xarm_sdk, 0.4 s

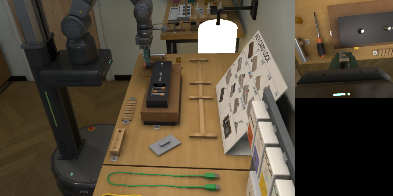R 390 -62 114, 0 0 -100, 0 -100 0, 30. Camera 584 -1263 721, -14 81 -56, 99 12 -8
arm.set_servo_cartesian([390.3, -62.1, 114.2, 180.0, -0.2, -0.2])
arm.set_gripper_position(231)

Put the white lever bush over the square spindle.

arm.set_servo_cartesian([472.0, -107.3, 142.8, 179.8, -0.1, -0.3])
arm.set_gripper_position(200)
